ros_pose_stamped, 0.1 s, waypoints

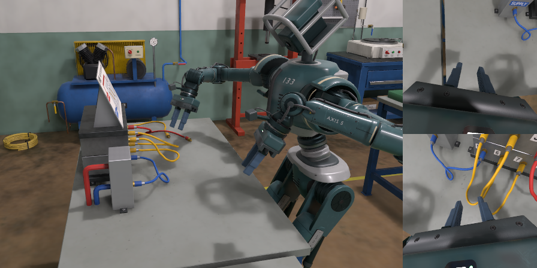R 466 -183 1013, 42 30 -86, 57 -82 -1, 36. L 362 336 1070, 50 -13 -86, -24 -97 0, 36. Base. Camera 703 1190 1517, -22 -91 -36, -97 24 1
right_pose: {position: {x: 0.4658, y: -0.1830, z: 1.0134}, orientation: {x: -0.921, y: -0.287, z: -0.252, w: 0.083}}
right_gripper: {position: 0.0359}
left_pose: {position: {x: 0.3622, y: 0.3360, z: 1.0699}, orientation: {x: 0.956, y: -0.118, z: 0.265, w: 0.035}}
left_gripper: {position: 0.0359}
base: {forward: 0.0000, left: 0.0000, turn_left: 0.000}

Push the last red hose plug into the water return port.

right_pose: {position: {x: 0.4413, y: -0.2595, z: 0.9897}, orientation: {x: -0.844, y: -0.470, z: -0.228, w: 0.126}}
left_pose: {position: {x: 0.3623, y: 0.3359, z: 1.0697}, orientation: {x: 0.957, y: -0.116, z: 0.264, w: 0.033}}
base: {forward: 0.0001, left: -0.0005, turn_left: -0.001}
